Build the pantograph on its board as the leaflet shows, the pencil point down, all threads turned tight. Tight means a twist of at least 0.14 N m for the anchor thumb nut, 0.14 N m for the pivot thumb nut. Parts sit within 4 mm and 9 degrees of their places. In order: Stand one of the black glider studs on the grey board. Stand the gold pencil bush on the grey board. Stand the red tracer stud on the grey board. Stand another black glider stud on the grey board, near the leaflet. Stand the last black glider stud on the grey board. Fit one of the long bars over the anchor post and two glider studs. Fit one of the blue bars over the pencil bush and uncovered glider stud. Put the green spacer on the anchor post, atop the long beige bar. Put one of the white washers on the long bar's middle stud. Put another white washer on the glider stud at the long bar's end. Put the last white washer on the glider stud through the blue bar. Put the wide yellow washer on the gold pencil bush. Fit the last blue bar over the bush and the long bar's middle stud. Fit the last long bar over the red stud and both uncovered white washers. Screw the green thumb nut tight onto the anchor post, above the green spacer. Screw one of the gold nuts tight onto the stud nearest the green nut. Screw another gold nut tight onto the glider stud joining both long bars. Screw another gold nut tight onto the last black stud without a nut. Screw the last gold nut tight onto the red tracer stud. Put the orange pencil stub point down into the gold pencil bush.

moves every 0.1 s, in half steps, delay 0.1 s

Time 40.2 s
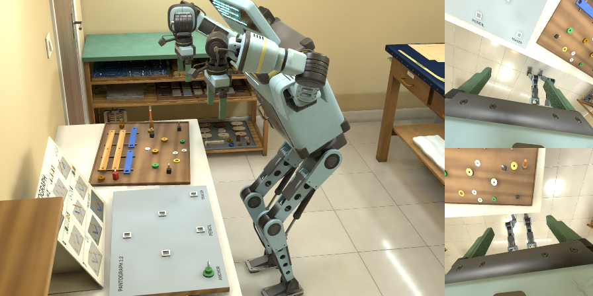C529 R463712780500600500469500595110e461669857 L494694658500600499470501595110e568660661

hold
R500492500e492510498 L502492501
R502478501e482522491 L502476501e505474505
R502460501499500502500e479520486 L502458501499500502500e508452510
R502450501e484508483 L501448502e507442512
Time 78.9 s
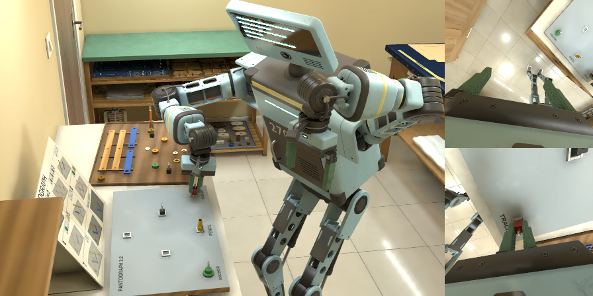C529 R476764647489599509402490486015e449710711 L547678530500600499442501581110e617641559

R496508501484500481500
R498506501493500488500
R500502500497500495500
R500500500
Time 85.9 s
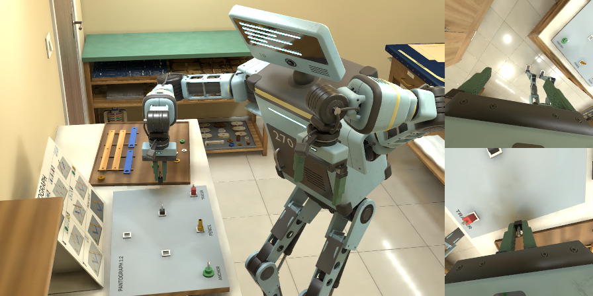C529 R447757652500600499400500497015e452704732 L550678513500600499441501581110e619641544

B517531502
B515527501
B512521501
B509515501
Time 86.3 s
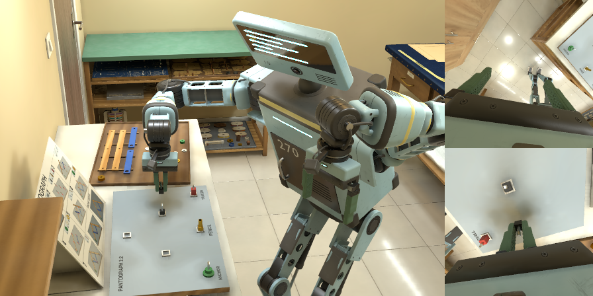C529 R449757637500600500400500497015e453704716 L553679498500600499441501581110e622641529

B505509501
hold
hold
hold
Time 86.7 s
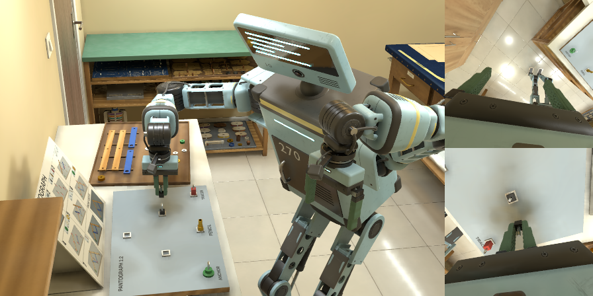C529 R450757632500600499400500497015e454704710 L553678493500600499441501580110e622641524

hold
hold
hold
hold
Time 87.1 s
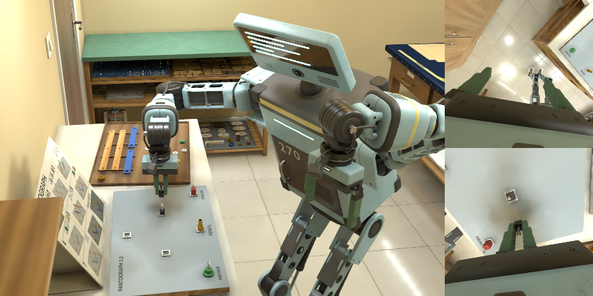C529 R450757632500600499400500497015e454704710 L553678494500600499441501580110e622641524

hold
R494484490
R486472474500498500500
R471474447500496500500
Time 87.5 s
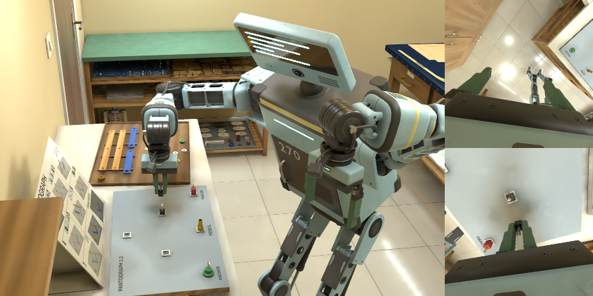C529 R449755631500600499400500497015e454704710 L553678494500600499441501580110e622641524

R457484422500494500500
R449492404500494500500
R445498396500494500500
R445500396499492502500e501490386
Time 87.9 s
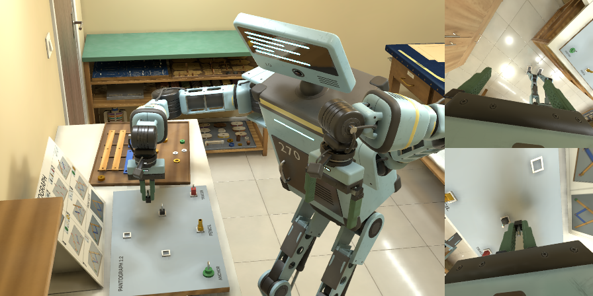C529 R440752613501600500400501492015e451704693 L553678494501600499441501580110e622641524

R447502403499492502500e510486391
R456506418499494502500
R465512437499496502500
R477522461
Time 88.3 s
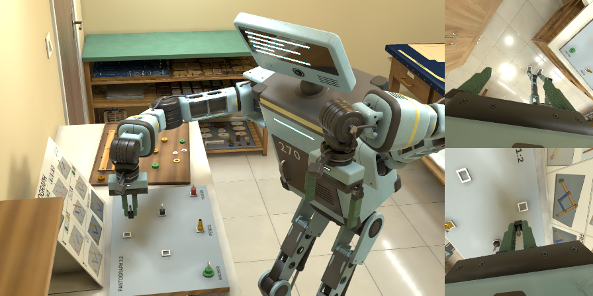C529 R429752594501600500401501487015e453702670 L553678494500600499441501580110e623641524

R487524480499498502500
R495518495
hold
hold
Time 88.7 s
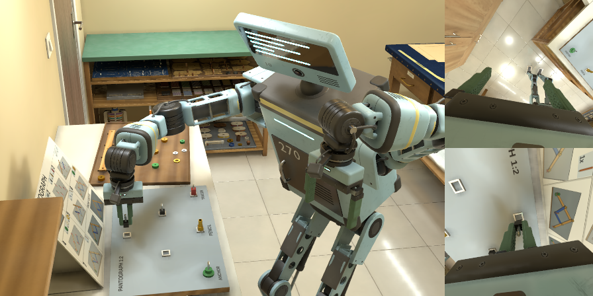C529 R427756590500600500401500486015e455703662 L553678494500600499441501580110e622641524

hold
R500514500501500504500
R498528499504500507500
R498530499509500513500
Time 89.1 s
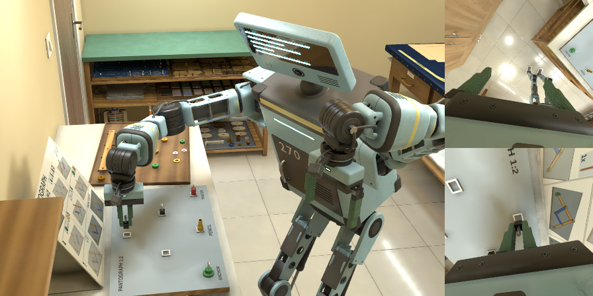C529 R427758590498600501401498486015e455704663 L553678494500600499441501580110e623641524

R498524499510500515500
R500518500512500516500
R499514502512500516500
R500508500508500510500
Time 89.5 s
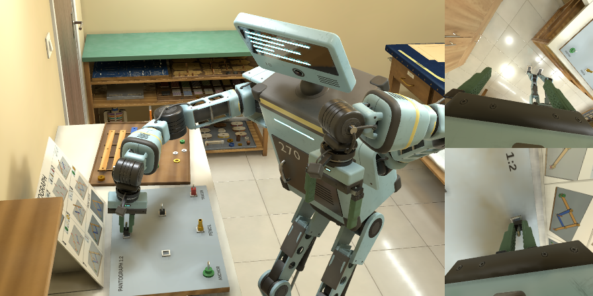C529 R427763590487599509402488486015e456705660 L553678494500600499441501580110e622641524

R501504498
R502502494
R504500493
R507502496
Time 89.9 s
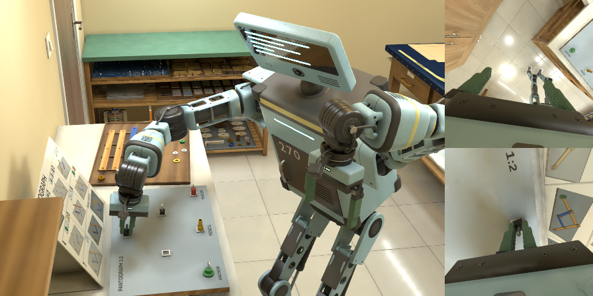C529 R427764590484598511402486486015e457705658 L553678494500600499441501580110e622641524

R509502498498500499500
R506504500492500490500
R500504500484500481500
R499508502483500477500
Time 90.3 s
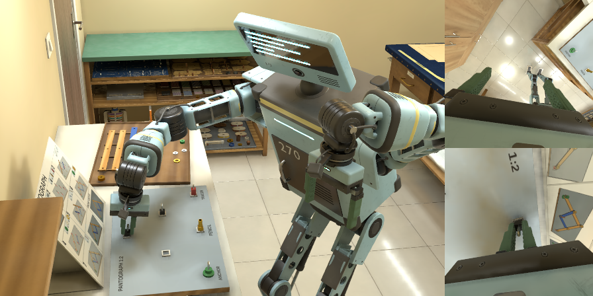C529 R427764589488599508402490486015e457706659 L553678494500600499441501580110e622641524

R498510501485500479500
R498506501
R498502501497500497500
hold
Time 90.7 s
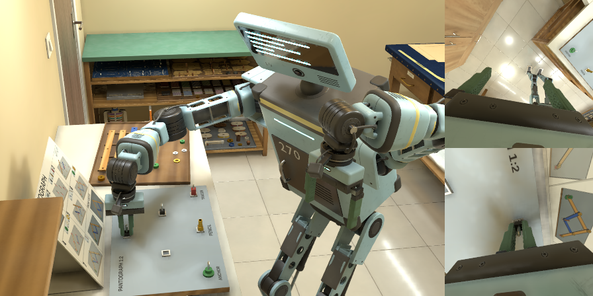C529 R427765590500600499401500486015e456708662 L553678494500600499441501580110e623641524

hold
R500502500500500500510
hold
hold
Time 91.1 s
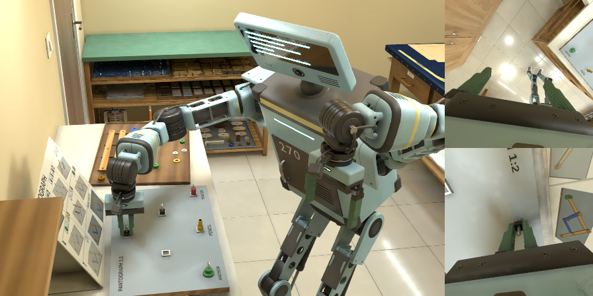C529 R427766590500600499401500486024e456708662 L553678494500600499441501580110e623641524

hold
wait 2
R499474502
R499452512500500500503e489472520
R499448549e480472561
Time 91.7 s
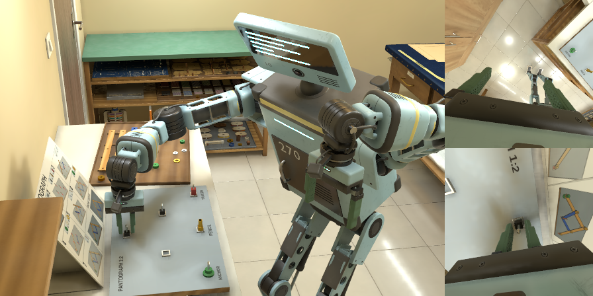C529 R427762590500600498401500486025e455708663 L553678494500600499441501580110e622641524

R503460592500502500500e475484601
R501474620498504499500
R501492635501506498500
R500500639501506498500
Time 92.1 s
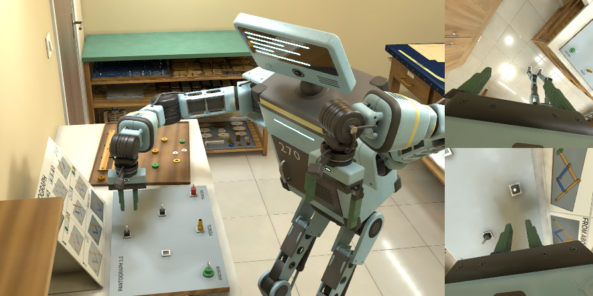C529 R427755611499600498401499488028e451704682 L553678494500600499441501580110e622641524

R502502639501506498500
R502502639501508498500
R502502639502508499500e534484623
R502500639502508501500e543480617
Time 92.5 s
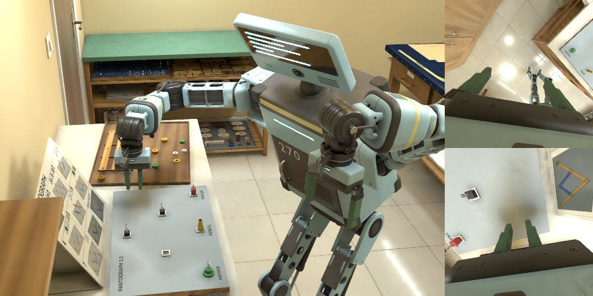C529 R427755641500600498400500494028e454704711 L553678494500600499441501580110e622641524

R503500637500508500500e553482611
R501500637501510498500e561480605
R501500637501510498500e566474596
R501500637502510501500
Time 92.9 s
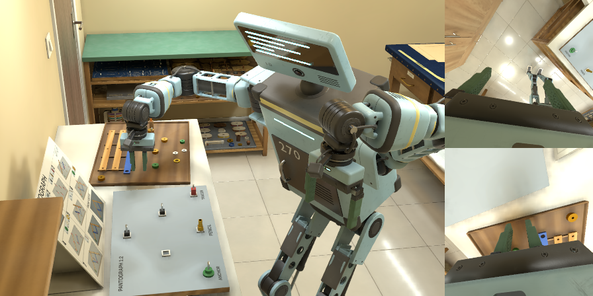C529 R427755670500600498400500501028e465699736 L553678494500600499441501580110e623641524

R503500637502510501500
R501500637500510500500
R501500635500510500500
R501500635502510499500
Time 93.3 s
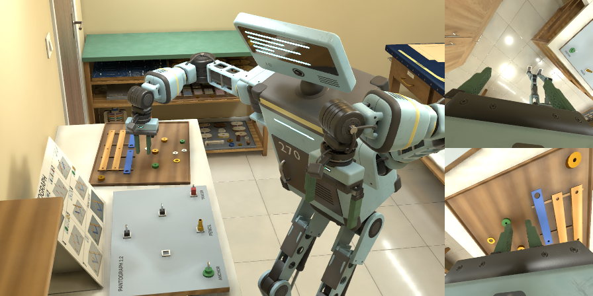C529 R428755700499600498400499508028e481693754 L553678494500600499441501580110e623641524

R501500637502508499500e566482540
R501500637500508500500e560484532
R503500637500508500500e555486527
R503500635502506501500e544488520
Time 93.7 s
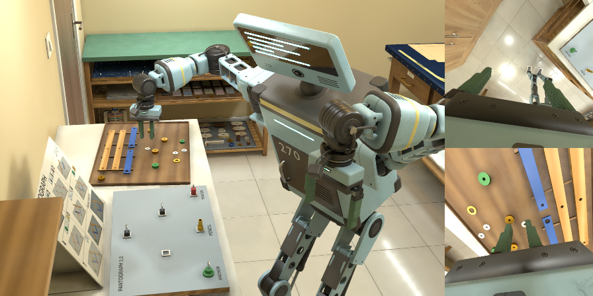C529 R428755730499600499401500515028e496688763 L553678494500600499441501580110e622641524

R501502627500506500500e534490513
R500504610500506500500e523494508
R501510589e511502505
R500518556502502501500
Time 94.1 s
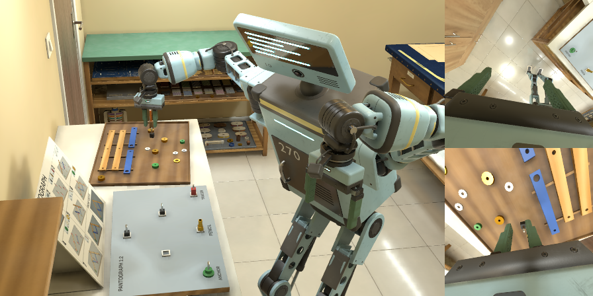C529 R428756756499600498402500519028e503686766 L553678494500600499441501580110e622641524

R499524527
R500516508
R499506502
hold
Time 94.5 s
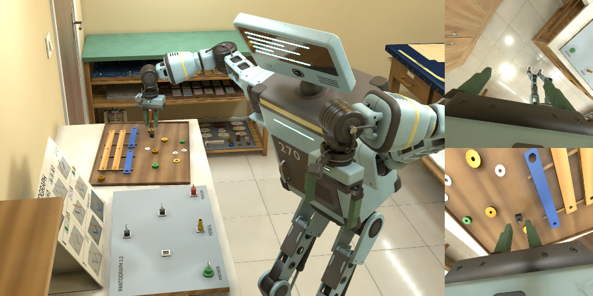C529 R428760762499600499402500519028e504686766 L553678494500600499441501580110e622641524

hold
R500516500
R500532500
R498538499
R500536500
